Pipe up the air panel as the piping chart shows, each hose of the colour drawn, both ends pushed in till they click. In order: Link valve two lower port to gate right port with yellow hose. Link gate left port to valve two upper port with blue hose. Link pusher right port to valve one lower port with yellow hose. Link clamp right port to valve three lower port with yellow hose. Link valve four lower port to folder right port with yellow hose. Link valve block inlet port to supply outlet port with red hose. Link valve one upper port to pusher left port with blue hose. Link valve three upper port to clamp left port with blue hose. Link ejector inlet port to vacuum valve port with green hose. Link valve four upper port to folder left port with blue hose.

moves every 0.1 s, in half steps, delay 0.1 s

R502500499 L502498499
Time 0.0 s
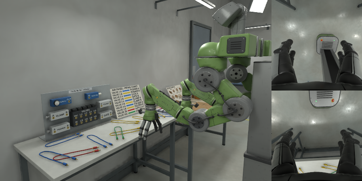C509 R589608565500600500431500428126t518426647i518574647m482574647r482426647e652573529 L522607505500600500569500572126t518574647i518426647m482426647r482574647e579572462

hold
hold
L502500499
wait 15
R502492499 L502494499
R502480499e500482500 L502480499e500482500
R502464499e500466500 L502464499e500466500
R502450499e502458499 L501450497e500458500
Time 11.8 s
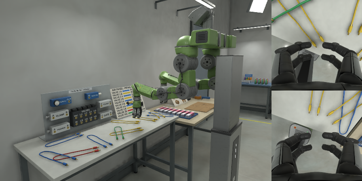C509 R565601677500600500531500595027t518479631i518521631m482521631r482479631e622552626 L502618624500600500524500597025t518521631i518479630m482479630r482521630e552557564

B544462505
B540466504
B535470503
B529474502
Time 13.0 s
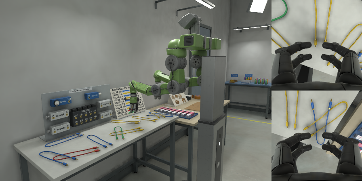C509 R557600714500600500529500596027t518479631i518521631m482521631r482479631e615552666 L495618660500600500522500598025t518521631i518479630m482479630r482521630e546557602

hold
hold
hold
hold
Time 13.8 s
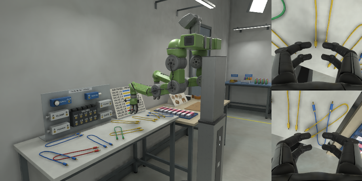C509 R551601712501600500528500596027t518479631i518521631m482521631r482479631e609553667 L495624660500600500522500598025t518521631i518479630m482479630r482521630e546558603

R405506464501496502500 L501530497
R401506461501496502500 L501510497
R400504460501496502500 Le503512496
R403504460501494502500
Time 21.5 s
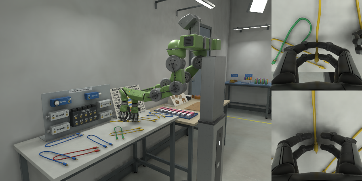C509 R497644671500600500514500599019t518482631i518517631m482517631r482483630e569552659 L477630633500600501565500576000t518507632i518493632m482488631r482512631e543565591

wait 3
Lt500477479
hold
hold
R504500500
R504502500
R504504500
R504506500
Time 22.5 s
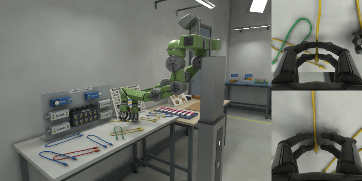C509 R497644671500600500514500599019t518482631i518517631m482517631r482483630e568552659 L477630633500600501565500576000t518507632i518493632m482488631r482512631e543565591

R504506500
R504506500
R506506499
R505506497
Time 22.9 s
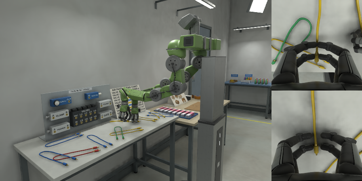C509 R497646672500600500514500599018t518483630i518517631m482517631r482483630e568552659 L477630633500600501565500576000t518507632i518493632m482488631r482512631e543565591

R505510497
R504498500
Rm500501501r500499501
Rr500499501
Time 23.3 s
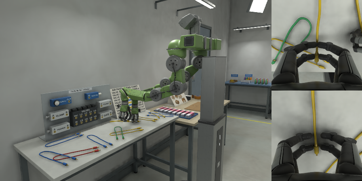C509 R497646672500600500514500599019t518483630i518517631m482517631r482483630e568552659 L477630633500600501565500576000t518507632i518493632m482488631r482512631e542565591

hold
hold
hold
hold
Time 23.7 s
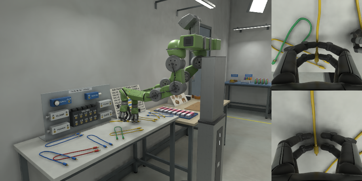C509 R497646672500600500514500599019t518483630i518517631m482517631r482483630e568552659 L477630633500600501565500576000t518507632i518493632m482488631r482512631e543565591

R505498497
R505496497t500503500i500497500m500497500r500502500
R505496497t500505500i500495500m500495500r500505500
R505496497i500495500m500495500
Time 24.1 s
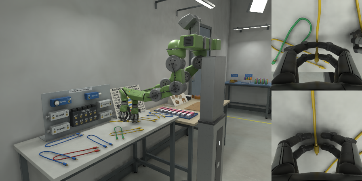C509 R497646671500600500514500599018t518483631i518517631m482517631r482483631e568552659 L477630633500600501565500576000t518507632i518493632m482488631r482512631e543565591

Rt500504500i500495500m500495500r500505500
Rt500503500i500495500m500499500r500501500
Rt500503500i500495500
Rt500503500i500495500m500500499r500500499
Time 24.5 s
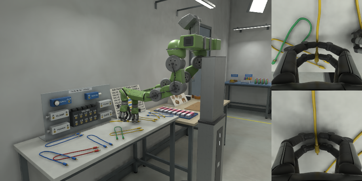C509 R498646671500600500514500599007t518488631i518511631m482513631r482487631e568553659 L477630633500600501565500576000t518507632i518493632m482488631r482512631e543565591

Rt500504500i500495500
Rt500504500i500494500
R504496500t500505499i500494499
R504494500t500504497i500492495m500493497r500507497
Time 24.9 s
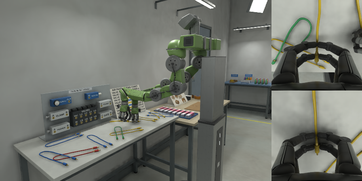C509 R497645671500600500514500599002t518490632i518508632m482514631r482486631e568553659 L477630633500600501565500576000t518507632i518493632m482488631r482512631e543565591

R504482500t500513489i500480484m500481488r500519488
R504468500t500520483i500471473m500472479r500528479
R504460500t500522481i500469470m500471476r500530476
R504460500499500498500t500521482i500469472
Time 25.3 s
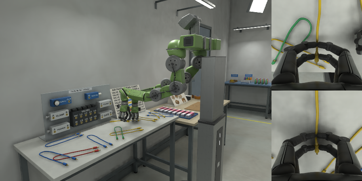C509 R497642671500600500514500599000t518492631i518507631m482511629r482488630e570553659 L477630633500600501565500576000t518507632i518493632m482488631r482512631e543565591

R504474500
Rm500471477
hold
Rt500521482
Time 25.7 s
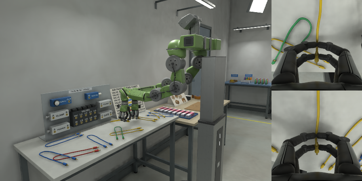C509 R498637671501600500514500599000t518492631i518507631m482511629r482488629e571552659 L477630633500600501565500576000t518507632i518493632m482488631r482512631e543565591

hold
R504494498500498500500 L504494498500502500500
R506476499500488500500 L503480496500516500500
R510452497500478500500 L502462495500534500500
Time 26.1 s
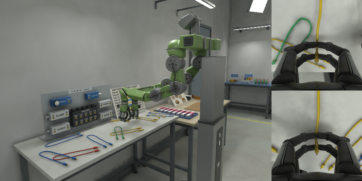C509 R498636671501600500512500599000t518492631i518507631m482511630r482488630e571551658 L477629633500600500566500575000t518507632i518493632m482488631r482512631e543564591

R513424498500464500500 L503442492500552500500
R514408497500452500500 L504432489500564500500
R517414498500444500500 L502444490500564500500
R521438497499440498500 L501468488500562500500
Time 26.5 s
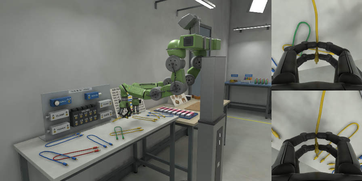C509 R500620670500600500483500599000t519492631i518507631m482511629r482488630e577549658 L477617631500600501590500544000t519507632i518493632m482488631r482512631e543561590

R521464498499436498500 L501482488500566500500
R521482498499434498500e515516499 L500490487498574501500e497500499
R523490498499434498500 L501492484498580501500
R522492496499434498500 L501490484500580500500
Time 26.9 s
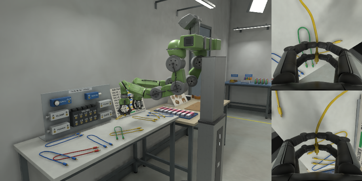C509 R503614670500600500445500584000t519492631i518507631m482511630r482488630e580551657 L477614628500600501600500501000t519507632i518493632m482488631r482512631e543561590

R522490496500434500500 L503488483500580500500
R524492495500434500500 L503490483500580500500
R523492498499436498500 L504492485500580500500
R521490498499438498500 L502492486500578500500
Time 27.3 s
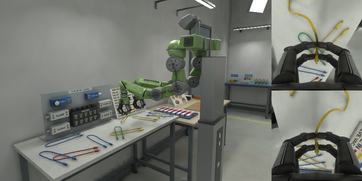C509 R507612669499600500412499548000t519492631i518507631m482511630r482488630e584554656 L476612625500600501584500445000t519507632i518493632m482488631r482512631e543563588

R521492498499436498500 L500492487500578500500
R522492496500434500500 L501490484498580501500
R522492496500434500500 L501490484498580501500
R524490495500436500500 L503490483500580500500
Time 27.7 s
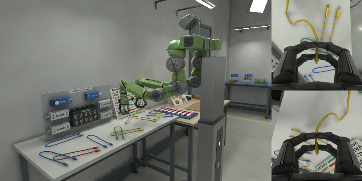C509 R512610669500600500400500496000t519492631i518507631m482511630r482488630e589557656 L476611621500600500533500406000t519507632i518493632m482488631r482512631e544565587

R522490496499434498500 L503490483500582500500
R522492496499434498500 L501490484500580500500
R523492498500434500500 L502490486500580500500
R521492498500438500500 L502492486500578500500
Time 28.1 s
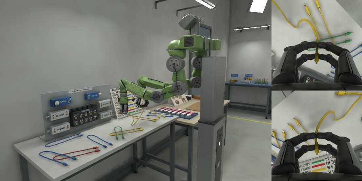C509 R516609668500600500411500455000t519492631i518507631m482511630r482488630e591558655 L476609618500600500481500402000t519507632i518493632m482488631r482512631e543566586

R519492498499450498500 L501492488500564500500
R513494498499464498500 L502492490500546500500
R509498500500482500500 L502494495498524501500
R504498500500494500500 L502498499498508501500
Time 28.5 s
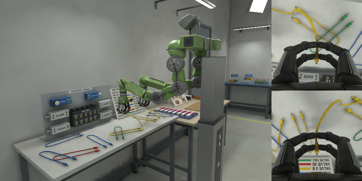C509 R519608667500600500433500425000t519492631i518507631m482511630r482488630e594560655 L476608615500600500439500421000t519507632i518493632m482488631r482512631e543568585

L503498501
L504498500500500500500
hold
hold
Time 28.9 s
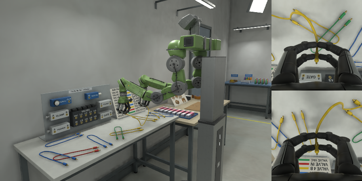C509 R519607667500600500436500424000t519492631i518507631m482511630r482488630e594560655 L476608615500600500436500424000t519507632i518493632m482488631r482512631e543568586

hold
L503498501
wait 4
B502502500
B507510500
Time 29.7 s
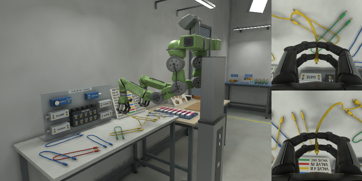C509 R519607667500600500435500424000t519492631i518507631m482511630r482488630e594560655 L476608615500600500436500423000t519507632i518493632m482488631r482512631e543568585

B514521500
B522532500
B529542500
B534549500
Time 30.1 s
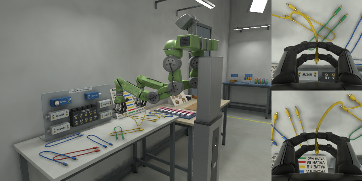C509 R509607665500600499435499424000t519492631i518507631m482511630r482488630e585560653 L466607613499600499436499423000t519507632i518493632m482488631r482512631e534568583

B535551500
B535550500
B533548500
B529542500
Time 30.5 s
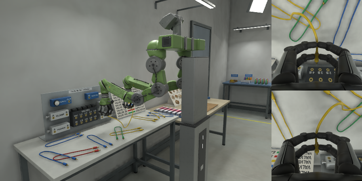C509 R478608656501600500435500424000t519492631i518507631m482511630r482488630e554560644 L435608604501600500436500423000t519507632i518493632m482488631r482512631e503568575

B523533500
B515522500
B507511501
hold
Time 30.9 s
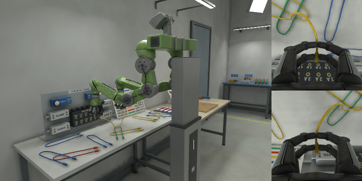C509 R466608653501600500435501424000t519492631i518507631m482511630r482488630e542560641 L423608601501600500436500423000t519507632i518493632m482488631r482512631e492568571

hold
hold
hold
hold
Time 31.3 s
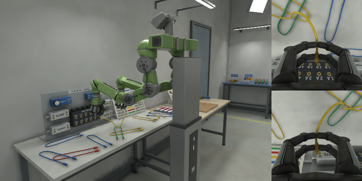C509 R469607653500600500435500424000t519492631i518507631m482511630r482488630e542560641 L425607601500600499436500423000t519507632i518493632m482488631r482512631e492568571

hold
hold
hold
hold
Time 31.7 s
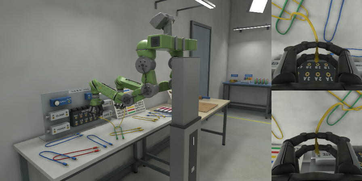C509 R467608653501600500435500424000t519492631i518507631m482511630r482488630e542560641 L423608601501600500436500423000t519507632i518493632m482488631r482512631e491568571

hold
hold
hold
hold
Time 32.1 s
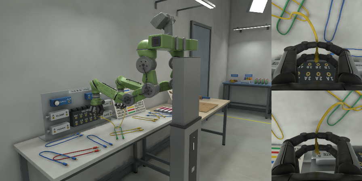C509 R467607653500600500435500424000t519492631i518507631m482511630r482488630e542560641 L424608601500600500436500423000t519507632i518493632m482488631r482512631e491568571

hold
hold
hold
hold
hold
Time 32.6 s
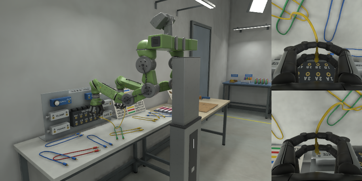C509 R467608653501600500435500424000t519492631i518507631m482511630r482488630e542560641 L424608601500600500436500423000t519507632i518493632m482488631r482512631e491568571

hold
hold
hold
R494510505 L492508506
R481522511501500502500 L479518512e482498509
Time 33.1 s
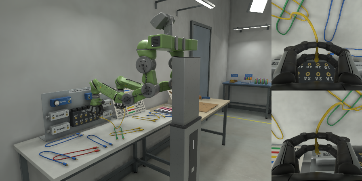C509 R467608653501600500436500424000t519492631i518507631m482511630r482488630e541560641 L423608601500600500436500423000t519507632i518493632m482488631r482512631e491568572

R465540519502500504500 L462532523501500502500
R455552526503500505500 L451544528502500504500
R454558529504500505500 L452548530
R459554526504500505500 L461544526
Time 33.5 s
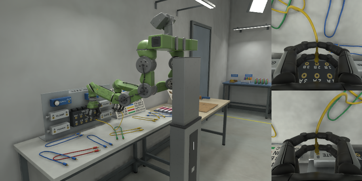C509 R459617658499600501435500424000t519492631i518507631m482511630r482488630e536562642 L415616606500600500436500423000t519507632i518493632m482488631r482512631e485568574

R470544521503500505500 L472538520
R481534516 L484532517
R490526512 L494522510
R494518510 L498512505
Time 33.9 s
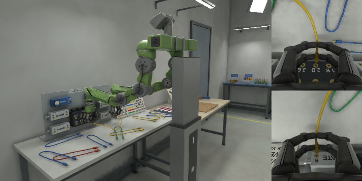C509 R452627662498600502435500424000t519492631i518507631m482511630r482488630e530562645 L408625610500600500436500423000t519507632i518493632m482488631r482512631e479569578

hold
hold
R502498499 L503498501501500502500
hold
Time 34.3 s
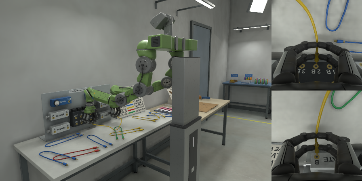C509 R451628663497600502435500424000t519492631i518507631m482511630r482488630e529562645 L408625611499600500436500423000t519507632i518493632m482488631r482512631e479569578

hold
hold
hold
L504496500
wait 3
R498500505 L497498508
